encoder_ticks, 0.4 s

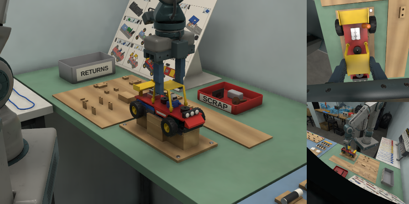R joints 38 17 -45 119 16 50 57, 153 -397 130, -1 0 -100, 52 -85 0, 48. Torso joints 432. Base. Camera -752 -260 476, 92 -10 -39, -11 -99 -1
2480,2246,1538,3400,2225,2615,2697,48,432,0,0,2048

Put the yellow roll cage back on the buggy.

2489,2260,1546,3408,2240,2598,2685,38,432,0,0,2048
